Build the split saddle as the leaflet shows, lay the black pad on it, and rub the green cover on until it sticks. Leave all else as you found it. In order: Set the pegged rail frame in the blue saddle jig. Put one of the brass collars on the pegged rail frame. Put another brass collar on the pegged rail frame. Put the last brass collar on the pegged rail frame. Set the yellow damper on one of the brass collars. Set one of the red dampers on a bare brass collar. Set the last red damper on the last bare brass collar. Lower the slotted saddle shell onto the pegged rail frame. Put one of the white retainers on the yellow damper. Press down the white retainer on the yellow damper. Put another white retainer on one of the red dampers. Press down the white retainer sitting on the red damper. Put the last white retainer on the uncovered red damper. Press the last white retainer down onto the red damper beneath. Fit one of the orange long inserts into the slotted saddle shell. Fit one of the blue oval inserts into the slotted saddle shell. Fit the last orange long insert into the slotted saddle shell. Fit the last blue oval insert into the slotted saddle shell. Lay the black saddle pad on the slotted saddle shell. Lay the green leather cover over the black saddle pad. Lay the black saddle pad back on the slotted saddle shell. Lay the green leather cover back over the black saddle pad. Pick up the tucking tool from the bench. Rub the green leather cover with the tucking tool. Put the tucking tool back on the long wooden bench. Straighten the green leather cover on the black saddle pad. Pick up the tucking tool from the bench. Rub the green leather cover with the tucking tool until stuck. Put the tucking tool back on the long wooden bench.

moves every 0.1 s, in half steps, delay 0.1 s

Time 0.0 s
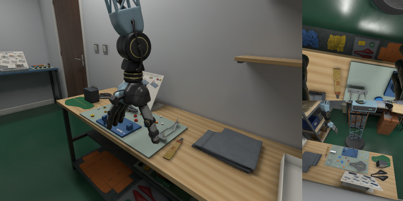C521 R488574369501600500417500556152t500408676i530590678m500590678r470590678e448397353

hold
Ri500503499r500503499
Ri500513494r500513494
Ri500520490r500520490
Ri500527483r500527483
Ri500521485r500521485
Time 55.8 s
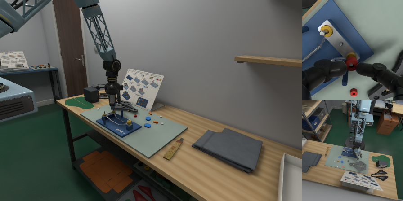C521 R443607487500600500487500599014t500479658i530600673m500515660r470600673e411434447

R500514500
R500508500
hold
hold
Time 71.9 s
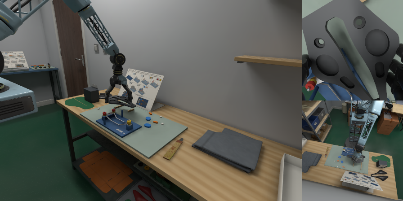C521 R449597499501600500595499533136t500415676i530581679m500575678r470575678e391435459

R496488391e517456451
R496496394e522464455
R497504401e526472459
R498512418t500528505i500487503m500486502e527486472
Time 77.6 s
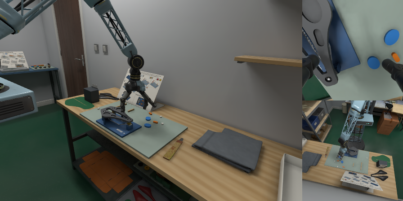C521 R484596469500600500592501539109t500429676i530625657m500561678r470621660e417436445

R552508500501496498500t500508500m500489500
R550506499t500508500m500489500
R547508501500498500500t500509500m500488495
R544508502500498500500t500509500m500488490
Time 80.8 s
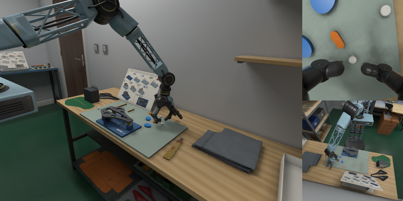C521 R525619469500600500588500548026t500474658i530620661m500524660r470625657e446468446

R500508500i500503497
R500506500
R500506500i500505496
R500506500i500505496
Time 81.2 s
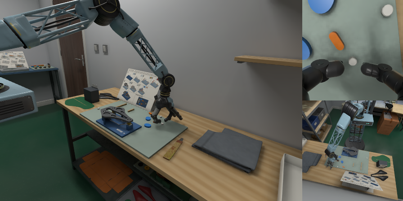C521 R525620469500600500588500548026t500474658i530619662m500524660r470625657e447469446

R500506500
R501504498i500503497
hold
hold
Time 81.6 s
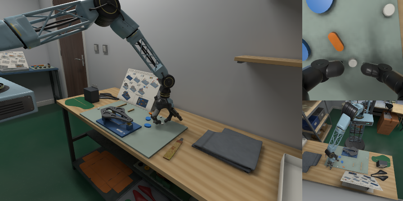C521 R525621469500600500588500548026t500474658i530624657m500524660r470625657e447470446

hold
R502506501t500503500m500496500
R502512501t500505500m500495500
R500510500m500495500
Rt500504500m500495500
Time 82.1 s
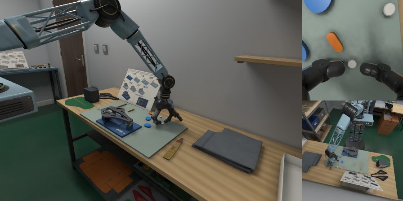C521 R525623469500600500588500548020t500477658i530625657m500520660r470625657e448471446

Rt500503500m500495500
Rt500503500m500495500
Rt500503500m500495500
R500500500t500504500m500495500
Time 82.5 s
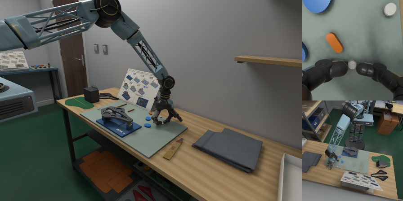C521 R525623469500600500588500548010t500481658i530625657m500514660r470625657e448471446

Rt500504500m500495500
Rt500500499m500499499
Rt500502498i500495504m500496497r500496503
Ri500493506m500495496r500493506
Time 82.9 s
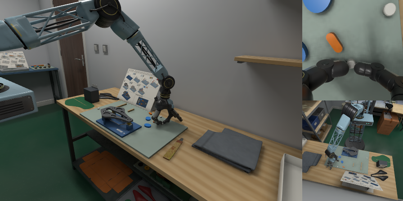C521 R525623469500600500588500548007t500482658i530624658m500512660r470624658e448471446

Rt500504498i500493506r500493506
R500498500i500492506m500495498r500492506
R498486499i500492506r500492506
R495472497i500492506r500492506
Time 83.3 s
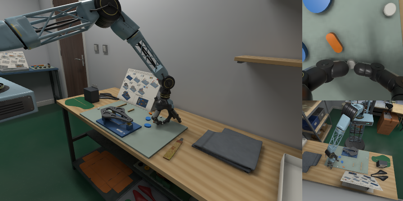C521 R525622469500600500588500548007t500482658i530614665m500512660r470614666e447470446

R474460488i500492505r500492505
R452458479500498500500i500492505r500494504
R428456471
R415454465500496500500i500494503r500496502
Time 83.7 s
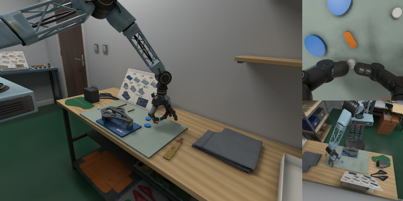C521 R516613465500600500587500549007t500482658i530605671m500512660r470606671e442458444

R408456463
R404458461499496502500e447426483
R404460461i500499501r500497501e445430482
R404464461499496502500e447434478
